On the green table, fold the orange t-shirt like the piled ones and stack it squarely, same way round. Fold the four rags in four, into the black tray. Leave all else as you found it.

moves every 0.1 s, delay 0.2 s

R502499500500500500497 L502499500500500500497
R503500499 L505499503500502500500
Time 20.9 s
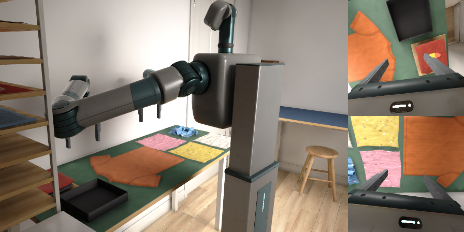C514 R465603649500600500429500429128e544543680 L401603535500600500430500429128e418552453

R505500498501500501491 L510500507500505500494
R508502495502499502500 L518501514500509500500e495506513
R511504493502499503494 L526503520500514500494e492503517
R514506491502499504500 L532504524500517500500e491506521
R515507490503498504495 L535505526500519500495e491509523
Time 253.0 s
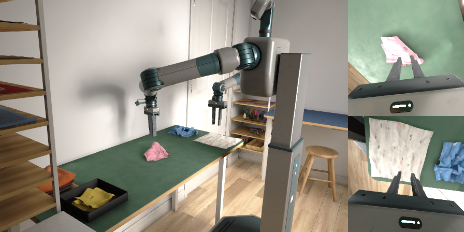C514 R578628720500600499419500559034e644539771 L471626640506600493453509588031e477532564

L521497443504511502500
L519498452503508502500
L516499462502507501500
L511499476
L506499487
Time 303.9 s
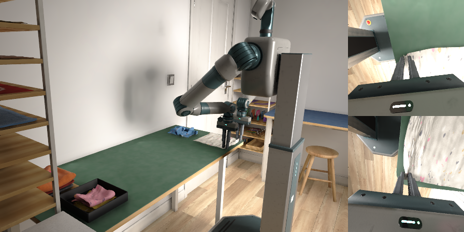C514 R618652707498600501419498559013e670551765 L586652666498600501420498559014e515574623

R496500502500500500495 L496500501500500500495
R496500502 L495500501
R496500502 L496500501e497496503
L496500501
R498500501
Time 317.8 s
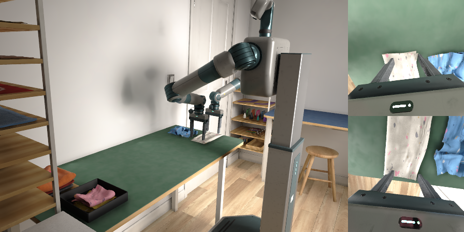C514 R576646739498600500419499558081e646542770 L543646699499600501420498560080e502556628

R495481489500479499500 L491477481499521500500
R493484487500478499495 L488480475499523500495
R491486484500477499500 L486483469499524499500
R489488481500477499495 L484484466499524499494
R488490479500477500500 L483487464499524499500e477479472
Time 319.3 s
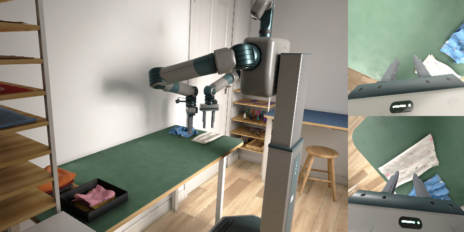C514 R564634721501600499403501477050e626535770 L527628670500600500496500600051e481534605

R482502470500476500497 L485492473500523500495
R481503468500476499500 L485493473499523500500
R481504467500476499497 L486494473500523500497
R480505466500476500500 L485495473500523500500
R480506466500476500497 L485496473500523500500
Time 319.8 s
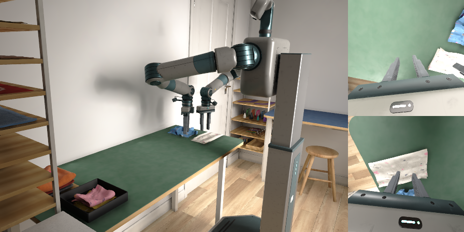C514 R556636710502600500415502447040e613536765 L521626660500600500526500596042e477528595

R481507467500478500500 L486496476500521500500
R483507470500480500500 L488497479500519500497
R486506476500484500500 L491498482499515500500
R490505482500488500500 L494498487500512500500
R494503489 L496498492
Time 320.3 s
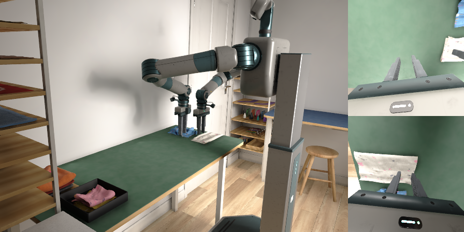C514 R549638698502600501434502425037e599538757 L515625651500600500552500585040e475523585

R497501493500496500500
hold
R500499499
R501499500
hold
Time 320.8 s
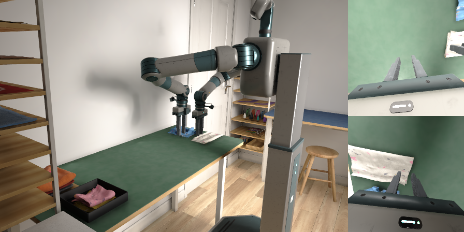C514 R546639694502600501441502419037e594539754 L513624648500600501559500581040e474521582

hold
hold
L502499500
L502499501
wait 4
R501502499
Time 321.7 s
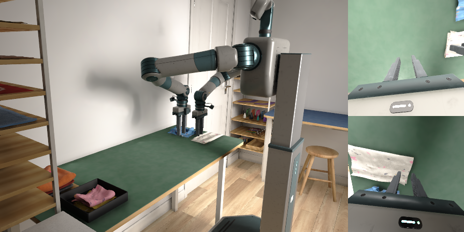C514 R546639694502600501441502419037e594539754 L513624649500600500559500581040e474521582

R501507499
R502513499
R502517499
R502520499
R502521499
R502520499
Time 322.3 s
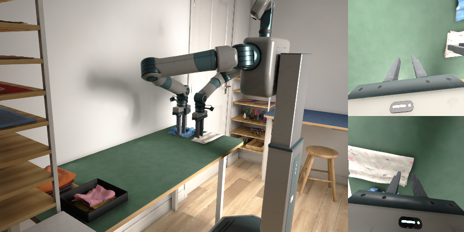C514 R546643694502600501441502419037e594541753 L513624649500600500559500581040e474522582

R501518499
R501514500
R501511500
R501506500
hold
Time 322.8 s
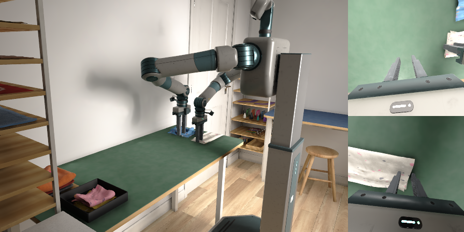C514 R546651693502600501441502419037e595546751 L513624649500600500559500581040e474521582

hold
hold
R502500501500500500495
R503500502500500500489
R503500503
R504500503500500501494
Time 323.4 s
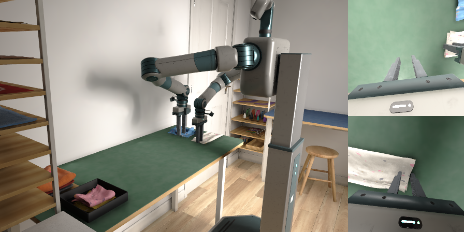C514 R547652694502600502441503419026e595547750 L513624649500600500559500581040e474521582

R504500504
R505500505500500500494
R505500505
R504500505500500500495
R504500505
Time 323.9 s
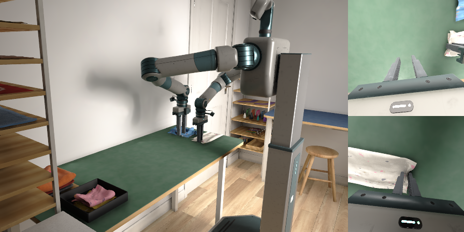C514 R547651695502600501441502419015e596546751 L513624649500600500559500581040e474522582

R504500505500500500495
R505500505500500500495
R504501504
R504500503
hold
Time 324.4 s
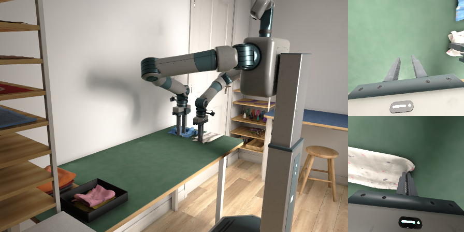C514 R548651696502600501441502419004e597546753 L513624649500600500559500581040e474522582

hold
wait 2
R503496503
R505491505
R507484509499500501500
R509479512e511482515
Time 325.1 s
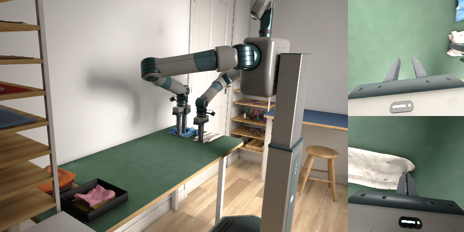C514 R549651697502600501441502419004e598546753 L513624649500600500559500581040e474522582

R511476514498500502500
R513475515498500502500
R514475516497500502500
R514476517496500502500
R515477519496500503500
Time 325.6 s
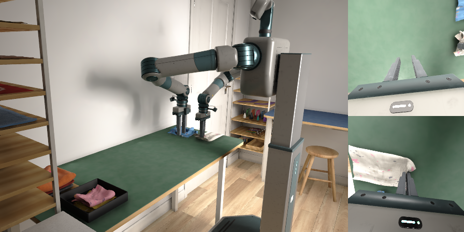C514 R552644701500600500441500419003e603540759 L513624649500600500559500581040e474521582

R515479519495500503500
R516481520495500504500
R516483521494500504500
R517485522494500504500
R518488522493500505500
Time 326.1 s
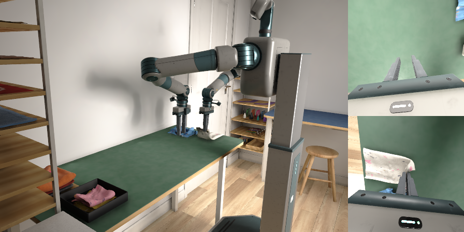C514 R558636708496600494441493419003e615533767 L513624649500600500559500581040e474521582

R519491523494500505500
R519495523494500505500
R519500523494500505500
R518504523493500504500
R518508523493501504500
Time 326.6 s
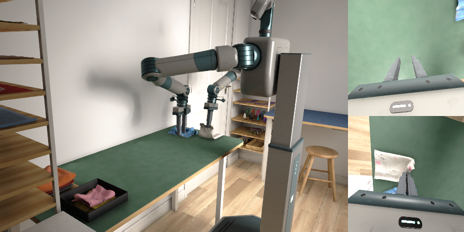C514 R564632717490599486442483420003e633529773 L513624649500600500559500581040e474521582

R518510523494500504500
R517512522494500505500e531498503
R516513521495500504500
R516515520496500504500
R515517519497500503500
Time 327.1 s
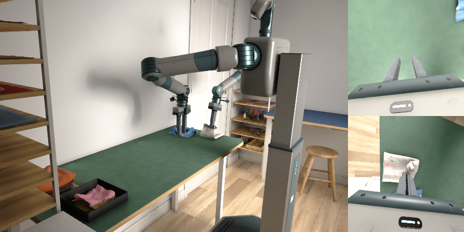C514 R571635726484596478444473422003e648528775 L513624649500600500559500581040e474521582

R515519518497500503500
R514521517497500503500
R513520516497500502500
R511519513497501502500
R508516510
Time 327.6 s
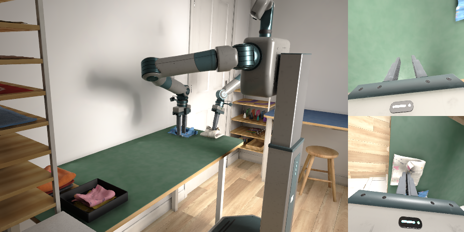C514 R577641733480594473445466424003e656529774 L513624649500600500559500581040e474522582

R506512507
R504508504499500501500
hold
hold
hold
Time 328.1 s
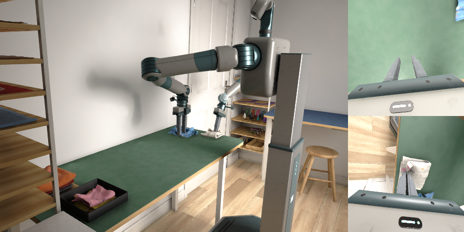C514 R580648737478593470445463425003e659531774 L513624649500600500559500581040e474522582

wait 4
R501499498
hold
hold
hold
R499497497500500500509
R498497495500500500521
R496496493
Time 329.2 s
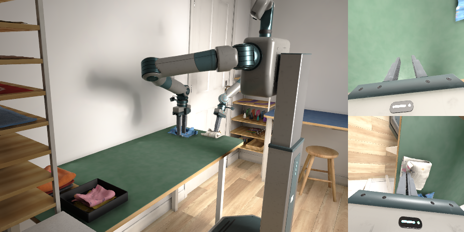C514 R581648737477593470445462425003e660532774 L513624649500600500559500581040e474522582

R496495493
R499490498
R503485503
R506477507
R507472507501500500497
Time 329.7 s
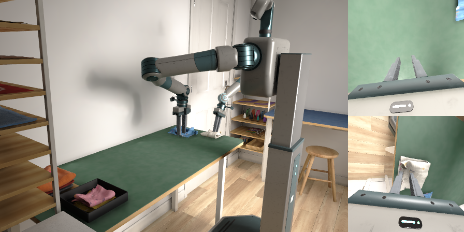C514 R579647736478593470446462425024e659531774 L513624649500600500559500581040e474522582

R505473504503500498500e505484503
R503476502506500495495e495483504
R498481495510500492500
R494484490512500490497
R490488485513500490500
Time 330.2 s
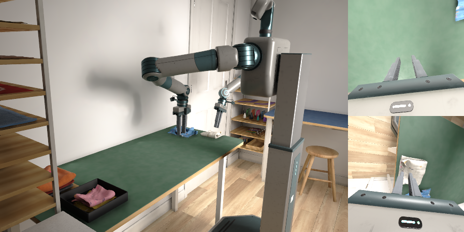C514 R581638738480594473444466424017e663526775 L514624649500600500559500581040e474521582

R487491483513500491500
R488494483511500493500
R489496485509500495500
hold
R497498494503500498500
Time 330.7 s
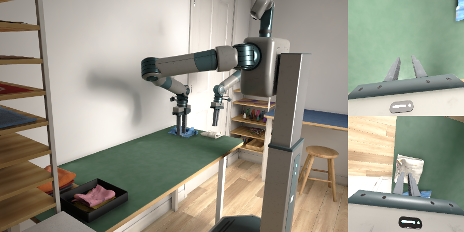C514 R577634733492599488442485420014e650524775 L513624649500600500559500581040e474521582

R499499497
hold
hold
hold
R502502495501500499497
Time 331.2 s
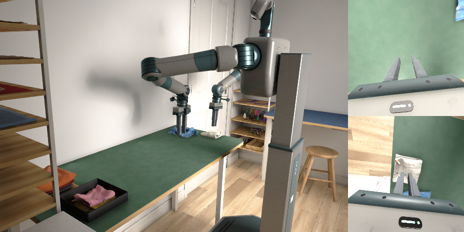C514 R576634731494599491441490420014e644525775 L513624649500600500559500581040e474521582

R504505491503500498495
R507511485505500496500
R509515481507500495500
R509519482509500494500
R508521485509500494500
R506523490508500495500
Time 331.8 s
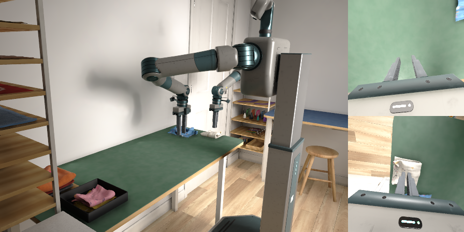C514 R577636728498600495441495419008e640528774 L513624649500600500559500581040e474521582

R504524494506500496503
R503523497504500498503
R502522499502500499497
R501518499
R502514500500500500512
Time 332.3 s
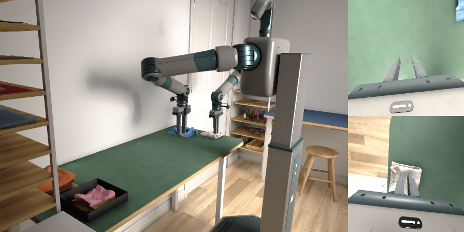C514 R579645724504600505441506420011e630535771 L513624649500600500559500581040e474521582

R503508502
R504504504500500500515
R505501506
R506500507500500500512
R507500508
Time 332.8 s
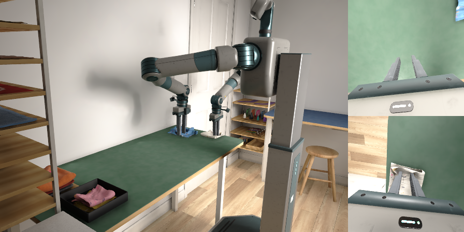C514 R580651725505600505441507420030e630538770 L513624649500600500559500581040e474521582

R507500508500500500513
R507499509e506494503
R507500508500500501512e506494503
R507499509e507494503
R507500508500500500513
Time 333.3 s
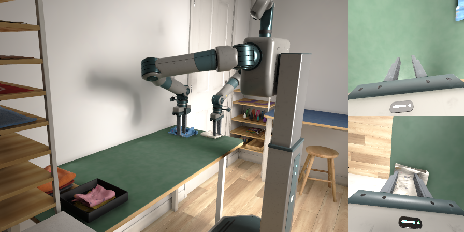C514 R582651727505600505441506419055e633537771 L513624649500600500559500581040e474521582

R507499508500500500500
R507500508500500500512
R507499508
R506500508
R505499506
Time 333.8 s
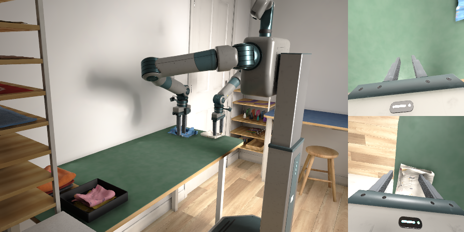C514 R584650731504600504441505419092e637535772 L513624649500600500559500581040e474521582

hold
hold
hold
hold
hold
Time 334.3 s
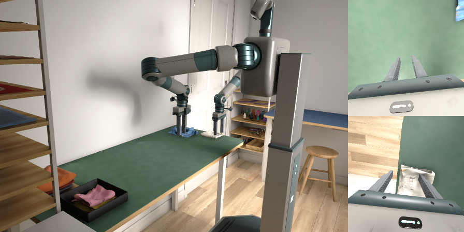C514 R586650733504600504441505419092e639534772 L513624649500600500559500581040e474521582

hold
R501500500
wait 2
R501492500500500500497 L505500506
R501484500 L511501514
R500472500500500500497 L519501525e504504535
R500466500500501500491 L525502534
R500465502500506500500 L529502540
R500469504499512500494 L531502543
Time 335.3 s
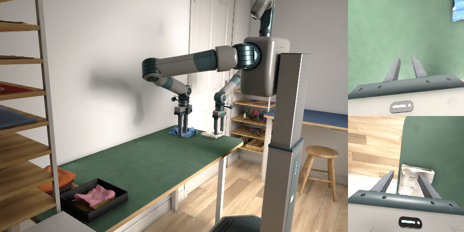C514 R586646733503600504441505419080e640532773 L517625653500600500559500581040e475522586

R498474511499518501500 L532503544501500499500
R497478517499522501494 L533503544502500499500
R495481525499524502500 L533504544
R493483531499525502494 L532504543502500499500
R492485534499525502500 L531504543502500499500
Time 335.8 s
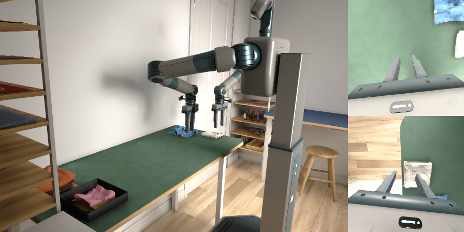C514 R586635737503600502427504432068e645526775 L529626670501600501559499581040e479526605

R491486536499525502494 L531505542502500498500
R490487535499524501500 L530506540
R489488534499524501497e505491502 L528506538503500499500
R488490530499524501500 L526505536e521509534
R487490528500525501497 L525505534e521508532
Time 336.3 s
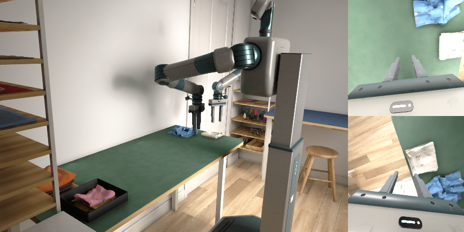C514 R583630751501600500409501459053e652522776 L541628686502600502559497581040e487531622

R487491525500525501500 L524505532502500499500e522507532
R487491524501525501497 L523506531
R487492523501525500500 L522506530
R487492522501525500497 L521506529
R486492522500525500500 L521507528
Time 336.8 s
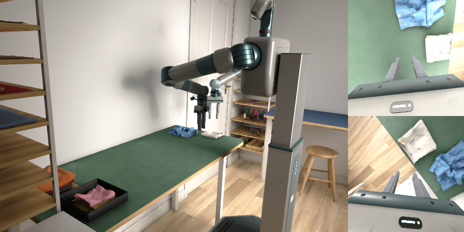C514 R578627761500600499400500491047e652520776 L550631699503600504559495581040e496534634

R486493521500525500497 L521507527
R485494521500524500500 L520508527501500499500
R484494521500524500497 L519507526
R484495521501524500500 L518508524502500499500
R484495520501525500500 L517508522
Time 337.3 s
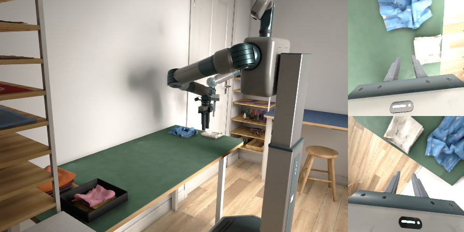C514 R573624770500600499403501524038e650520776 L558634710504600504559494581040e505538643

R485496517501523500500 L515507519
R486497514500520500497 L512506517
R489498511500516501500 L510505513
R491498508501512501500 L507504509501500500500
hold
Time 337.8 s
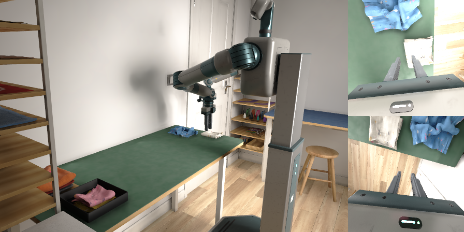C514 R567623778500600499414501552035e645521776 L564637718505600505559493580040e512541649

R497498501501504500500
hold
L501499499
hold
hold
